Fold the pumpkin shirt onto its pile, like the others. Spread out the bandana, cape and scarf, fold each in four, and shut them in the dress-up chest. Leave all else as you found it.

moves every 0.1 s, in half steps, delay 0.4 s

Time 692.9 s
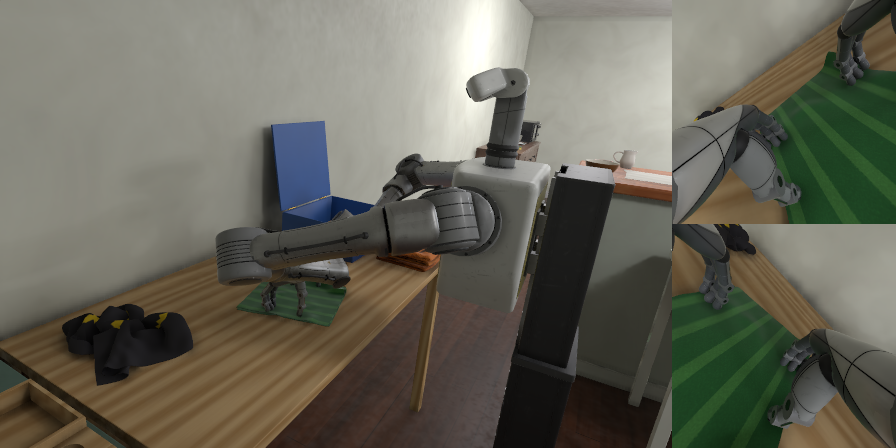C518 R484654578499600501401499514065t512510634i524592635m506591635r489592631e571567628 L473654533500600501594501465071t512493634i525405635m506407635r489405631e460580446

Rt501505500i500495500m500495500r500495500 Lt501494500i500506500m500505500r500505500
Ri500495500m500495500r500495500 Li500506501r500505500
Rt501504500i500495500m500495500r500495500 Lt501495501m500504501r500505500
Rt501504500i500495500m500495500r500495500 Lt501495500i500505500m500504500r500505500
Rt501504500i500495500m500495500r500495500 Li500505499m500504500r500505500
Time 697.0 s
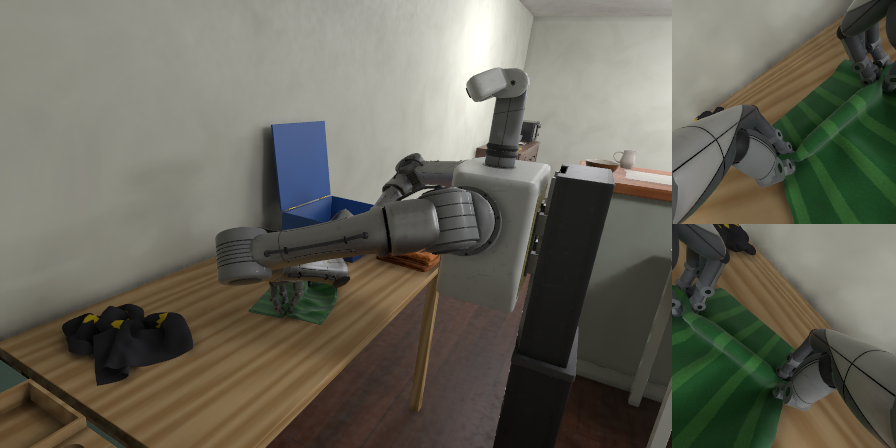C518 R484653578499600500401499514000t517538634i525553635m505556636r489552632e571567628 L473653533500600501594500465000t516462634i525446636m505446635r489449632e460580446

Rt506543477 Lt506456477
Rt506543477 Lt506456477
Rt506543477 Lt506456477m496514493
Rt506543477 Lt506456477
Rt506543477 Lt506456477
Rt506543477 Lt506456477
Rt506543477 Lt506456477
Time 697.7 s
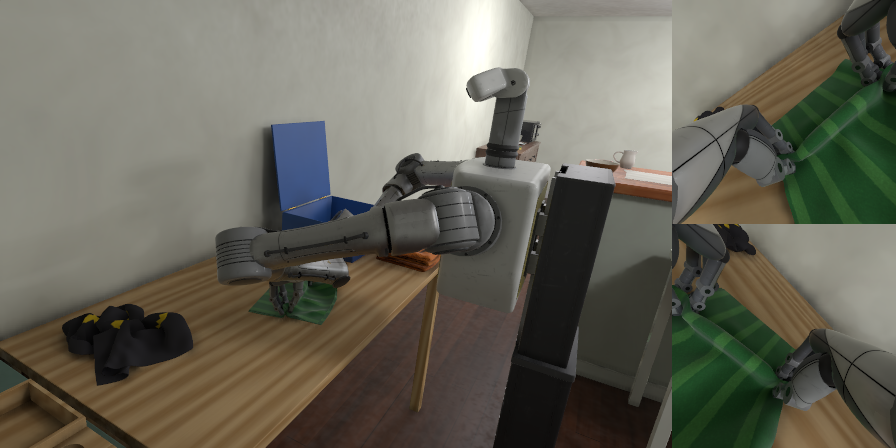C518 R484653578499600500401499514000t517538634i525553635m505556636r489552632e571567628 L473653533500600501594500465000t517462634i526446636m509446635r489449632e460580446

Rt506543477 L501508496t506456477
Rt506543477 Lt506456477
Rt506543477 Lt506456477
Rt506543477 Lt506456477
Rt506543477 Lt506456477
Rt506543477 Lt506456477
Rt506543477 Lt506456477
Rt506543477 Lt506456477
R503508500t506543477 Lt506456477
Rt506543477 Lt506456477
Rt506543477 Lt506456477
Rt506543477 Lt506456477m498515492
Rt506543477 Lt506456477
Rt506543477 Lt506456477
Rt506543477 Lt506456477
Rt506543477 Lt506456477
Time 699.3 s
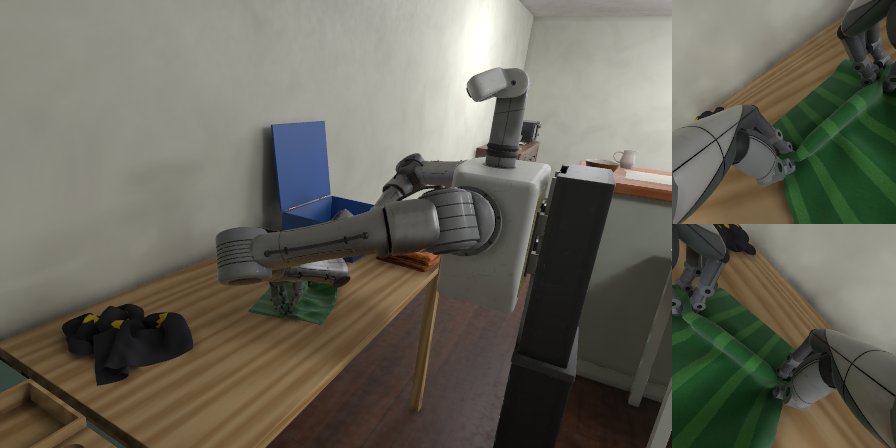C518 R484653578499600500401499514000t517538634i525553635m505556636r489552632e571567628 L473653533500600501594501465000t517462634i526446636m507446636r489449632e460580446

Rt506543477 Lt506456477
R503506500t506543477 L501506496t506456477
R503498500t506543477 L501498496t506456477
R503486500t506543477 L501488496t506456477e497486503
R500472500t506543477 L500474497t506456477
R500460500t506543477e493462501 L500460497t506456477
R503454500500500497500t506543477e493458501 L499452499t506456477
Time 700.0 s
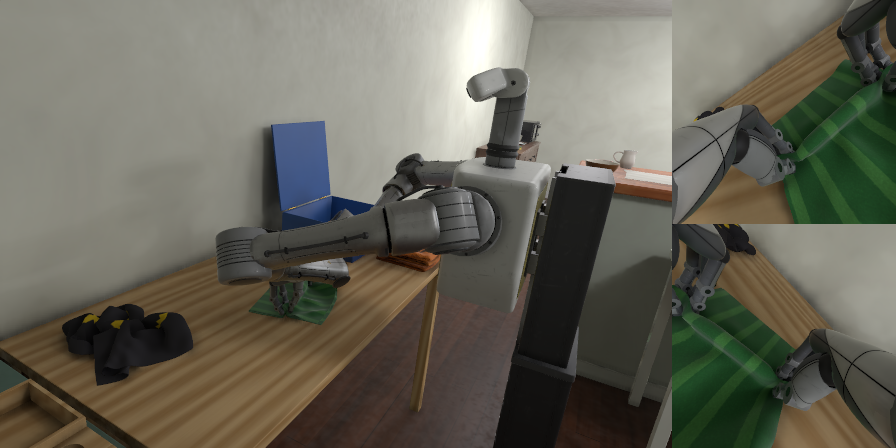C518 R484653578499600500401499514000t517538634i525553635m505556636r489552632e571567628 L473653533500600501594500465000t517462634i526446636m505446636r489449632e460580446

R500450500500502497500t506543477e496462501 L497452500497502500500t506456477
R500450500t506543477e494464500 L496450501497504500500t506456477
R499452501500504500500t506543477e494462500 L493450501500504500500t506456477
R497452500500506500500t506543477m501485492 L490450501500504500500t506456477
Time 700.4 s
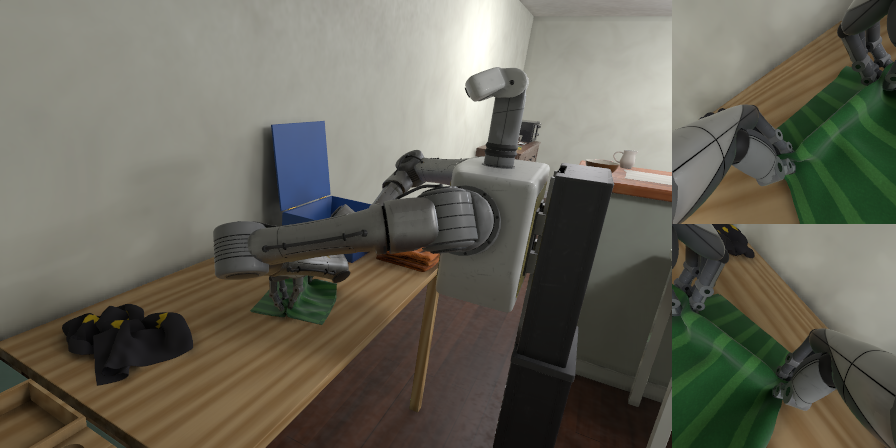C518 R484649578499600500401499514000t517539634i526553635m505556636r489552632e571563629 L473649533500600501594500465000t517462634i526446636m505446636r489449632e459576446

R496450501t506543477 L489450503500506500500t506456477
R496450501500504500500t506543477 L487452501500506500500t506456477
R496450501500506500500t506543477 L487452504500506500500t506456477
R496452501501506499500t506543477m504487493 L486452503t506456477e496460496
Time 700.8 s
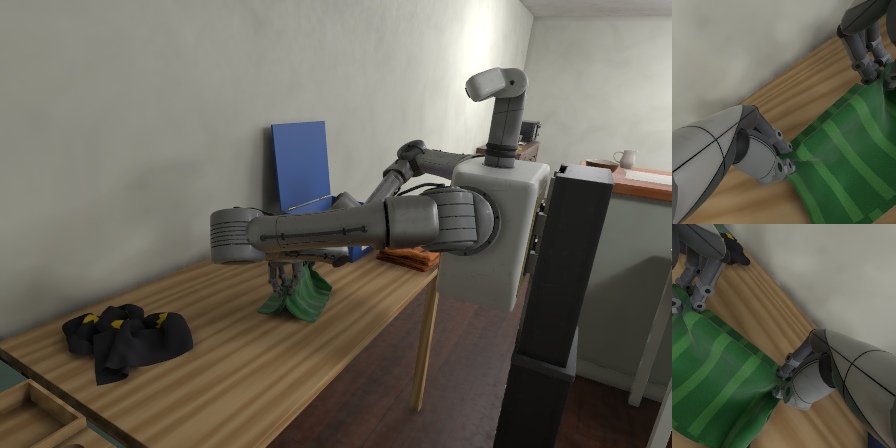C518 R484639578500600500401500515000t517539634i526553635m505556636r489552632e571554629 L472639534500600500593500463000t517462634i526446636m505446636r489449632e457569446

R494452500501506499500t506543477 L486452503500504500500t506456477
R494452500501506499500t506543477m501486492 L486452503499506499500t506456477
R494454500500506500500t506543477m496485492e491464492 L483452503499508499500t506456477
R492454500499506499500t506543477e491462492 L483454503499508499500t506456477
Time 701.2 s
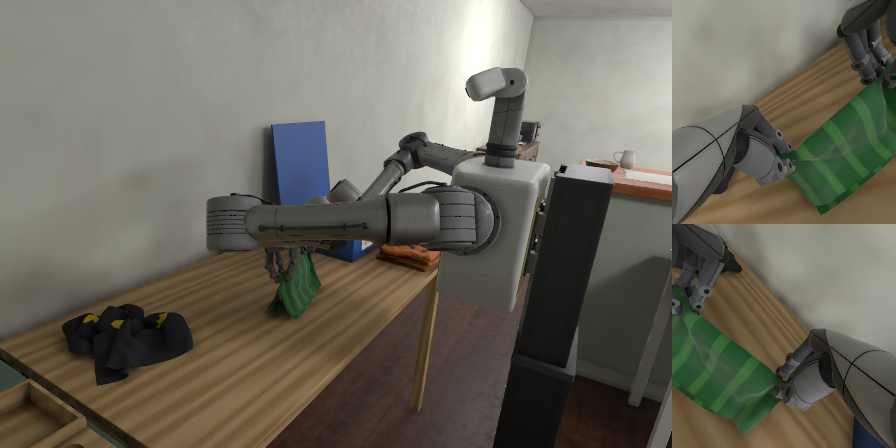C518 R483629579500600499402500519000t517538634i526553635m502555635r489550631e571548629 L469629535500600500591500459000t517462634i526446636m505446636r489449632e456562444

R492454500500506497500t506543477 L483454503499506499500t506456477
R492454500500508497500t506544477 L482454504499506499500t506456477
R492454500500508497500t506544477 L482454504501508499500t506456477
R492452500500508497500t506543477 L480454503501508499500t506456477
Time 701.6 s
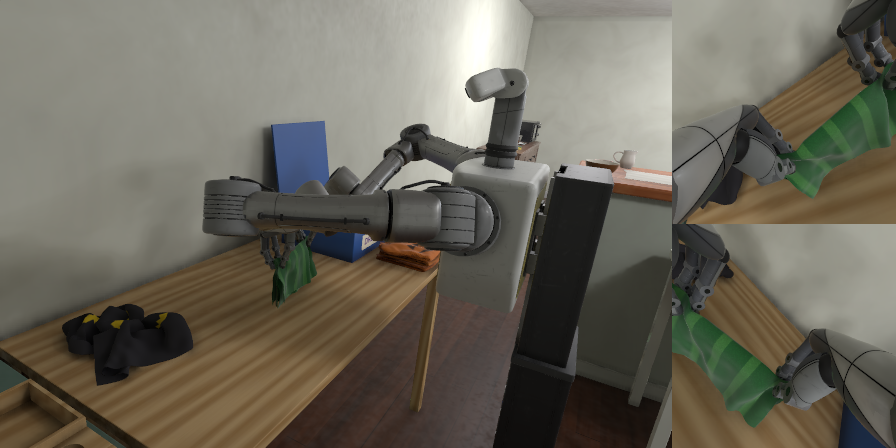C518 R481619579501600500403501524000t517539634i526553635m510556636r489551632e571540629 L466619536501600499589499455000t517462634i526446636m505446636r489449632e455554442

R490452499500506500500t506544477i492475487 L477454503499506499500t506456477
R489454500500506500500t506544477 L479456504499506499500t506456477
R487456501500508497500t506544477 L477454506499508499500t506456477e503470494
R487456499500508497500t506545476m496484492 L476456504500508497500t506456477e504468493
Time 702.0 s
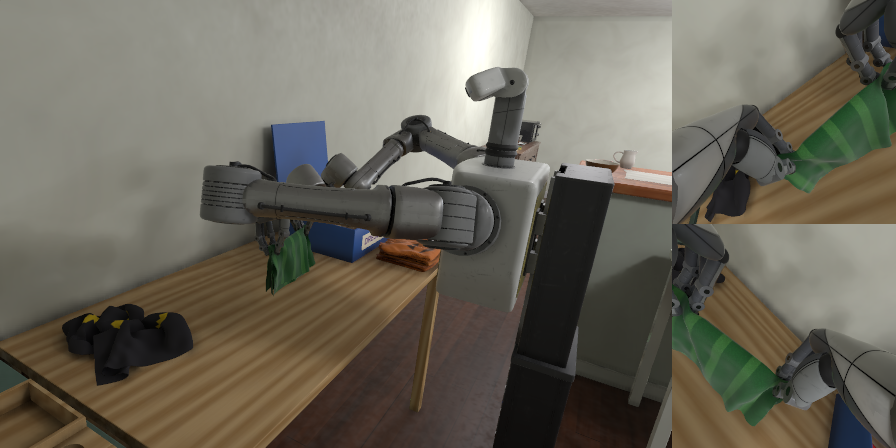C518 R479610579502600499404503529000t517539634i526553635m510556636r489551632e570533627 L462610537502600499587498451000t517462634i526446636m505446636r489449632e455547439

R489456497500506497500t506545476e487470485 L477456503500506497500t506456477
R490460499500506497500t506545476e489472486 L479460504500506500500t506456477
R489464500500506500500t506545476e490476487 L482462504500506500500t506456477
R492472500500504500500t506545476e490486490 L483472503t506456477
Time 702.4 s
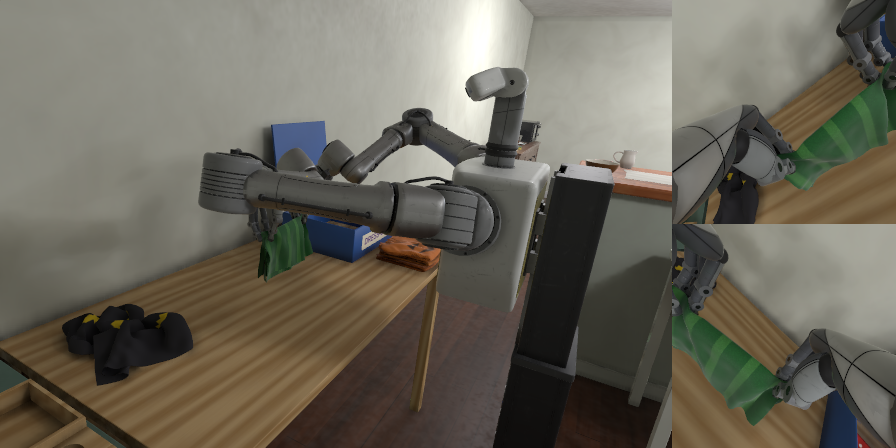C518 R476600580503600498406504534000t517539635i525552635m510556636r489552632e569527625 L457600538503600498584496446000t517462634i526446636m505446636r489449632e456541437

R494480500t506545476 L489478503500504500500t506456477
R499488499500502500500t506545476 L494488500t506456477
R501494499t506545476 Lt506456477
Rt506545476 Lt506456477
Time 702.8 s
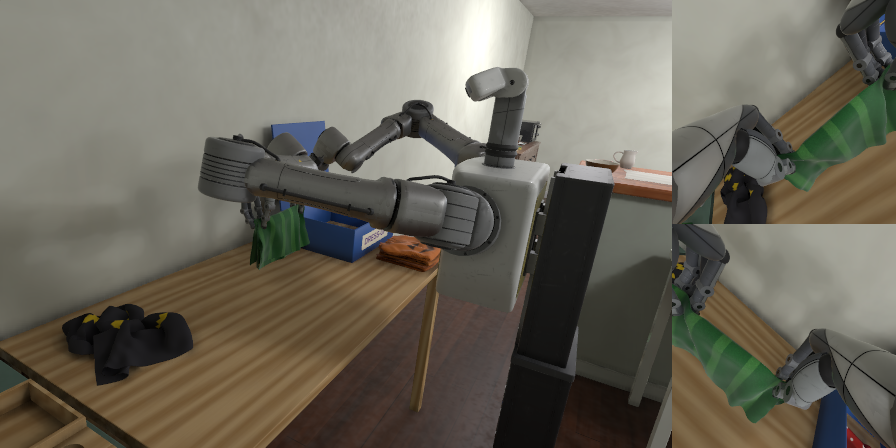C518 R474592579505600498408505538000t516538635i525553635m503555636r489551631e567521622 L452592539504600497581495442000t517462634i526446636m505446636r489449632e457535436

Rt506545476 Lt506456477
Rt506545476 Lt506456477
Rt506545476 Lt506456477
R503500500t506545476 Lt506456477
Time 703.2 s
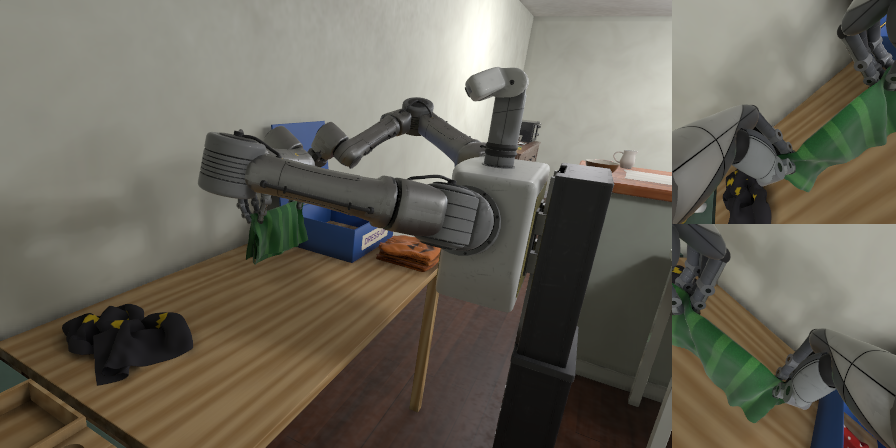C518 R473590579505600497408506539000t516538635i525553635m503555636r489551631e567520622 L450590539504600497580495441000t517462634i526446636m505446636r489449632e457534436

Rt506545476 Lt506456477
Rt506545476 Lt506456477
Rt506545476 Lt506456477
Rt506545476 Lt506456477
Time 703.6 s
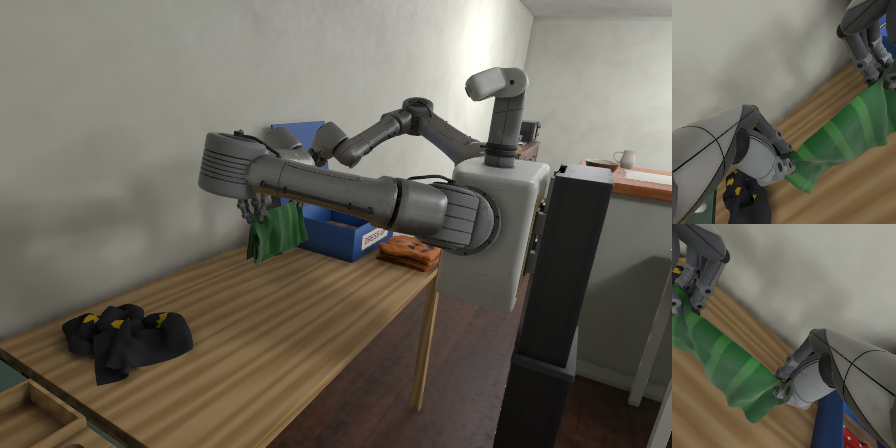C518 R473589579505600497408506539000t516538635i525553635m503555636r489551631e567520622 L450590539504600497580495441000t517462634i526446636m505446636r489449632e457534436

Rt506545476 Lt506456477
Rt506545476 Lt506456477
Rt506545476 Lt506456477
Rt506545476 Lt506456477 B500497500
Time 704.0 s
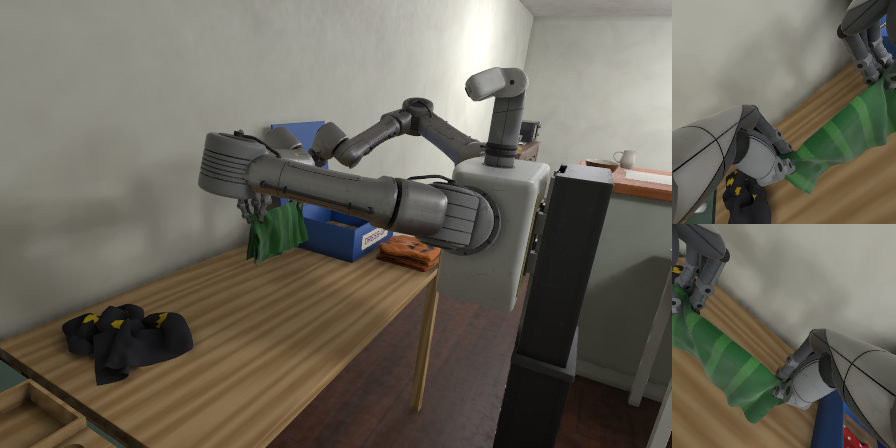C518 R473590580505600497408506539000t516538635i525553635m503555636r489551631e567520622 L450590539504600497580495441000t517462634i526446636m505446636r489449632e457534436

Rt506545476 Lt506456477 B500492500
Rt506545476 Lt506456477 B500484500
Rt506545476 Lt506456477 B500475500
Rt506545476 Lt506456477 B500467500
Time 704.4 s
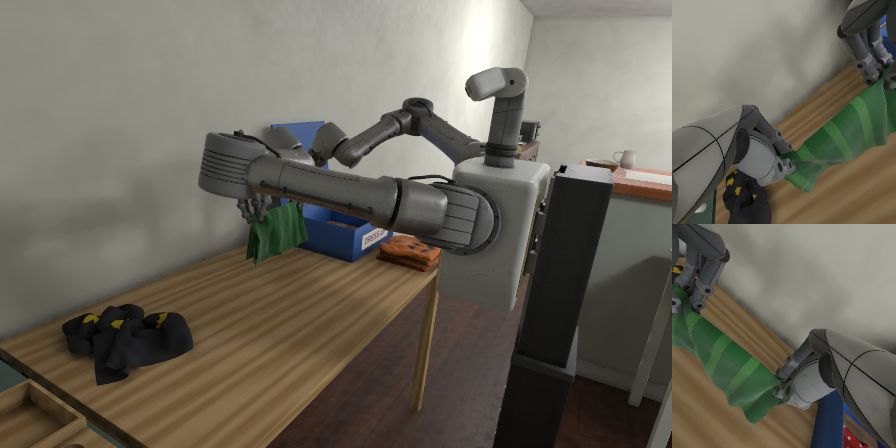C518 R473590580505600497408506539000t516538635i525553635m503555636r489551631e567520622 L450590539504600497580495441000t517462634i526446636m505446636r489449632e457534436

Rt506545476 Lt506456477 B500461499
Rt506545476 Lt506456477 B500454499
Rt506545476 Lt506456477 B500448499
Rt506545476 Lt506456477 B500442499
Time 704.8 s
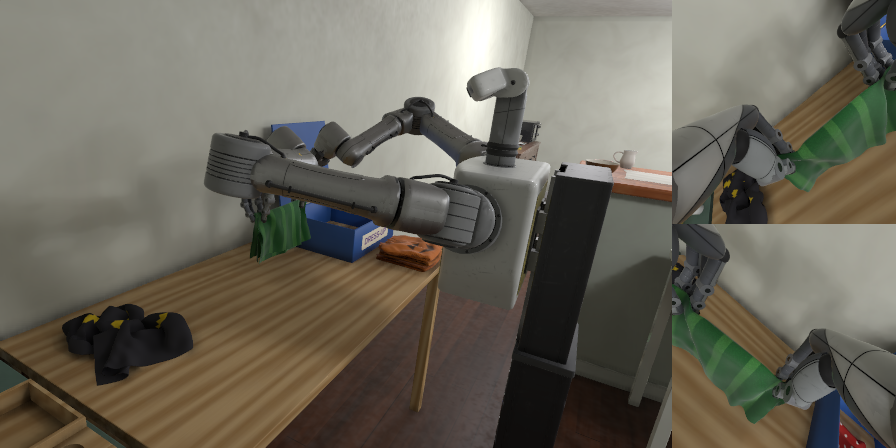C518 R475590584505600498408506539000t516538635i525553635m503555636r489551631e570520627 L453590544505600498580495441000t517462634i526446636m505446636r489449632e460534441

Rt506545476 Lt506456477 B500437499
R504498504t506545476 Lt506456477 B500433499
Rt506545476 Lt506456477 B500430499
Rt506545476 Lt506456477 B500428499
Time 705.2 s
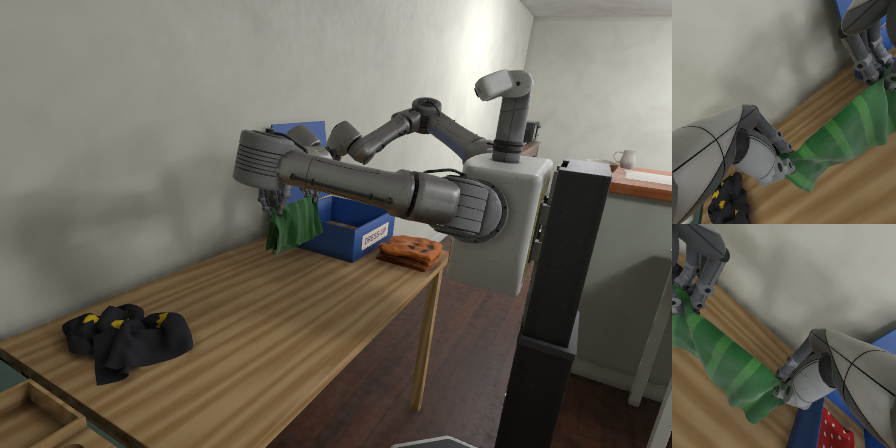C518 R485590601505600497408506540000t516538635i525553635m503555636r489551631e579520644 L462590561504600497580495441000t517462634i526446636m505446636r489449632e469534458

Rt506545476 Lt506456477 B499426499
Rt506545476 Lt506456477 B499426499
Rt506545476 Lt506456477 B500426499
Rt506545476 Lt506456477 B500427499
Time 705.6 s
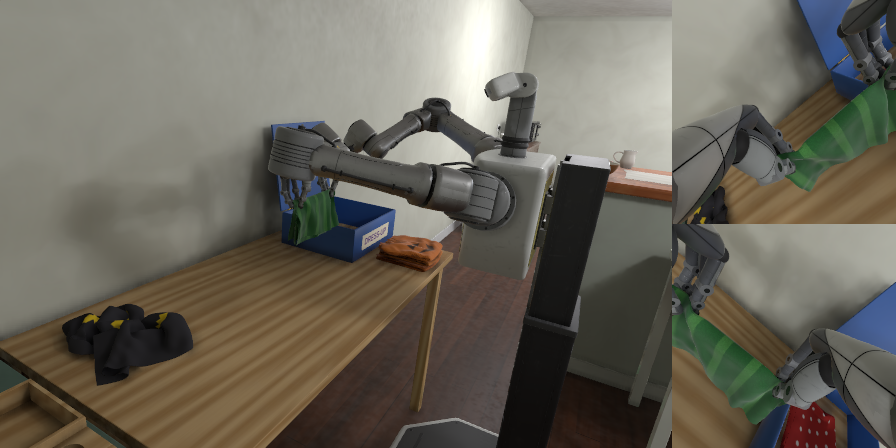C518 R499590626505600497408506540000t516538635i525553635m503555636r489551631e593520668 L476590586504600497580495440000t517462634i526446636m505446636r489449632e482534483

Rt506545476 Lt506456477 B500429499
Rt506545476 L501498499t506456477 B500433499
Rt506545476 Lt506456477 B500437499
Rt506545476 Lt506456477 B500442499
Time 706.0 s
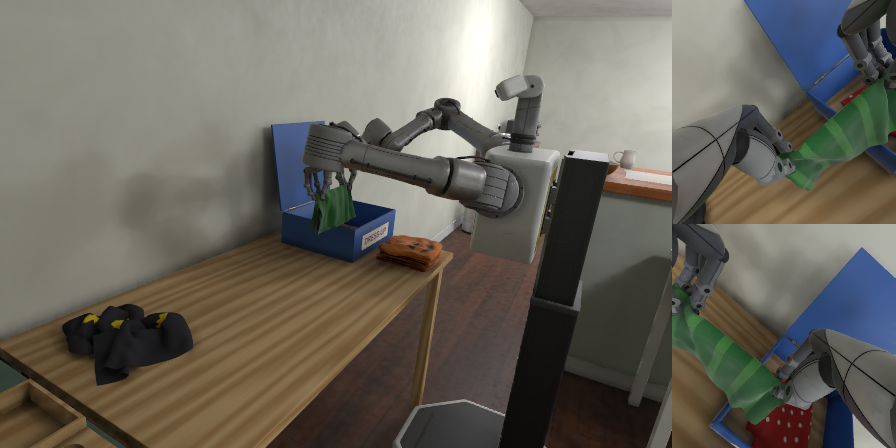C518 R515590654505600497409505540000t516538635i525553635m503555636r489551631e609520695 L492590614504600497580495440000t517462634i526446636m505446636r489449632e498534510

Rt506545476 Lt506456477 B500447500
Rt506545476 Lt506456477 B500453500
Rt506545476 Lt506456477 B500459499
Rt506545476 Lt506456477 B500467499
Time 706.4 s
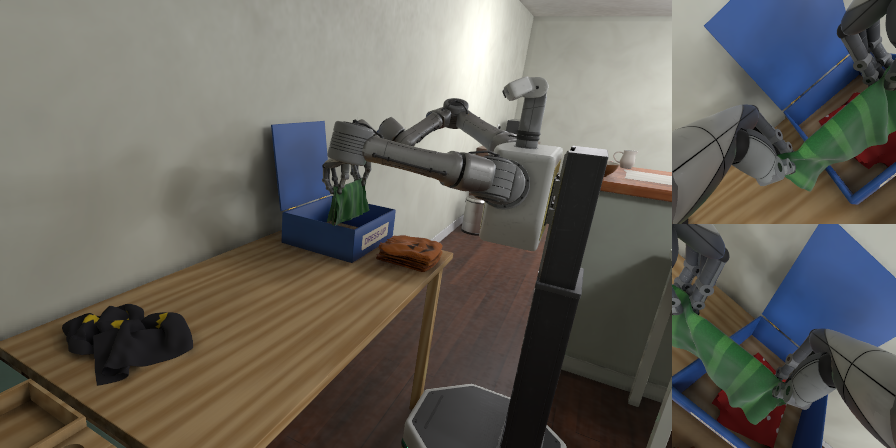C518 R529590679505600497409506540000t516538635i525553635m503555636r489551631e624520720 L506590639504600497580495440000t517462634i526446636m505446636r489449632e512534535

Rt506545476 Lt506456477 B500475500
Rt506545476 Lt506456477 B500483500
Rt506545476 Lt506456477 B500490500
Rt506545476 Lt506456477
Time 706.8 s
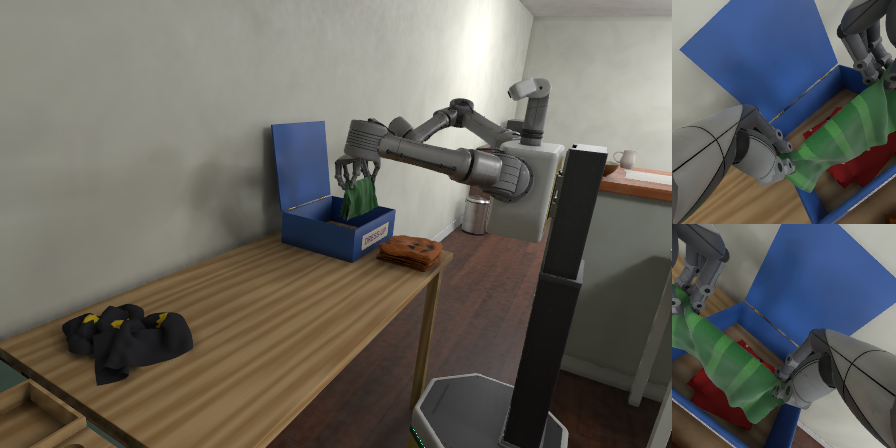C518 R540590697505600497409505540000t516538635i525553635m503555636r489551631e634520737 L516590657504600497580495440000t517462634i526446636m505446636r489449632e522534553

Rt506545476 Lt506456477
Rt506545476 Lt506456477
Rt506545476 Lt506456477
Rt506545476 Lt506456477
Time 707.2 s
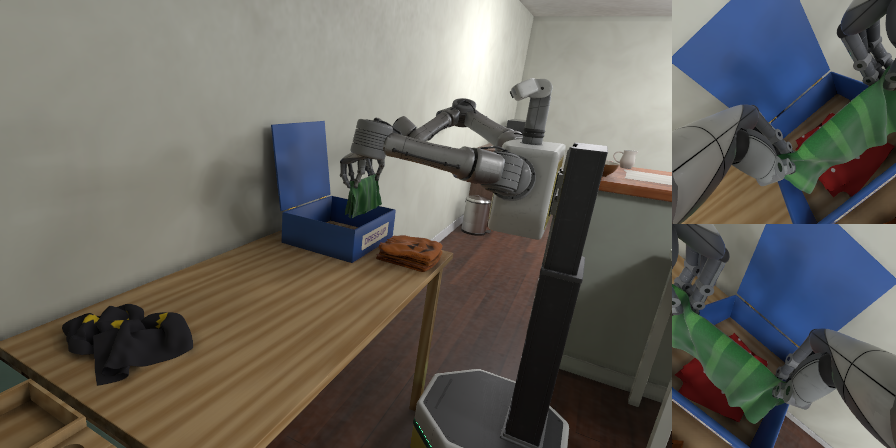C518 R544590704505600497409505541000t516538635i525553635m503555636r489551631e638520744 L520590664504600497580495440000t517462634i526446636m505446636r489449632e526534560

Rt506545476 Lt506456477
Rt506545476 Lt506456477
Rt506545476 Lt506456477
Rt506545476 Lt506456477
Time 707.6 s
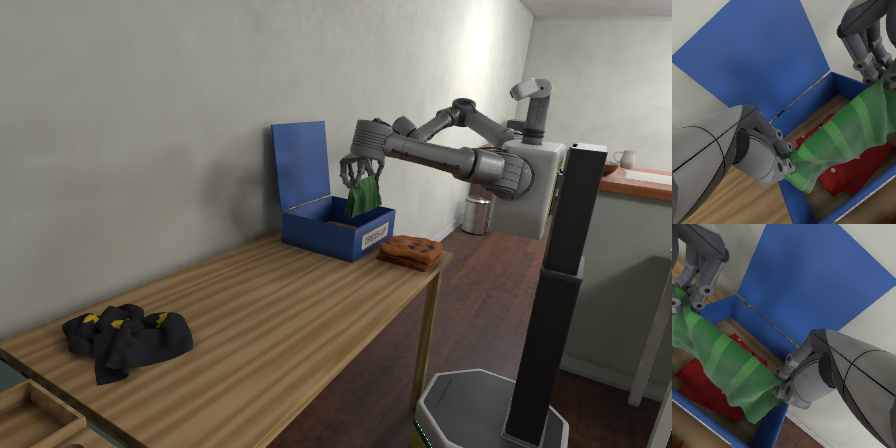C518 R543590704505600497409505541000t516538635i525553635m503555636r489551631e638520745 L520590664504600497580495440000t517462634i526446636m505446636r489449632e526534560

Rt506545476 Lt506456477
Rt506545476 Lt506456477
Rt506545476 Lt506456477
R500504500t506545476 L501504499t506456477
R497514500499500499500t506545476 L499514499499500499500t506456477
R496524499499500496500t506545476 L496524501499500496500t506456477
R494528500499500496500t506545476 L493528501497498494500t506456477
R493534501497498494500t506545476 L494534500497498494500t506456477
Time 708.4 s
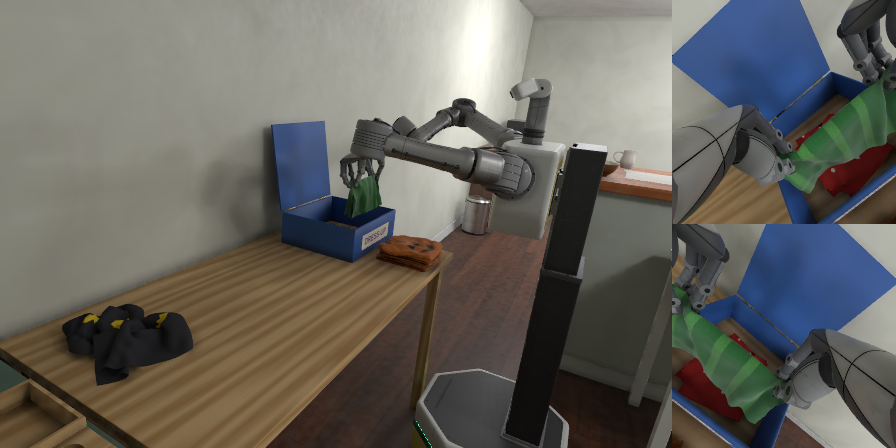C518 R543590704505600497409506541000t516538635i525553635m503555636r489551631e638520745 L520590664504600497580495440000t517462634i526446636m505446636r489449632e526534560

R493538501497498494500t506545476 L494538500497498494500t506456477
R493538501496500496500t506545476 L494540500497500494500t506456477
R493538501496500496500t506545476 L493538501496500496500t506456477
R496540501499500496500t506545476 L496540501497500497500t506456477
